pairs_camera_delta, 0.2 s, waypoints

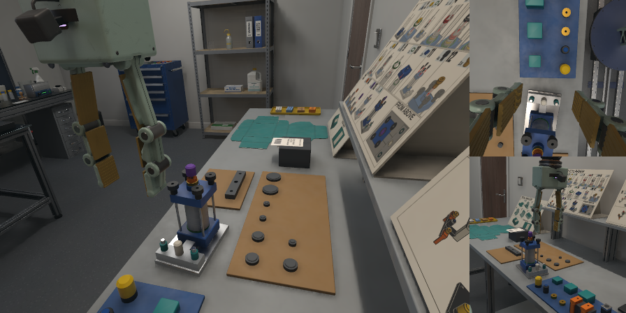R -159 26 402, 5 91 42, -93 -11 35, 80. Camera 1248, -5 -91 -42

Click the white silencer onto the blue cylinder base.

done
